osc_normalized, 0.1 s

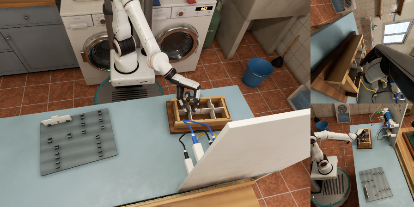R 553 306 893, 71 8 -70, 1 99 12, 1, tips 20 48 176, 26 84 178, 8 57 90, -14 54 83, -31 54 77. Camera 1043 23 1733, -54 11 -84, 13 99 5

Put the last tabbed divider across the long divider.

[0.000, 0.000, 0.000, 0.000, 0.000, 0.000, 0.98, 0.000, 0.000, 0.000, 0.000, 0.000, 0.000, 0.000, 0.000, 0.000, 0.000, 0.000, 0.000, 0.000, 0.000, 0.000]
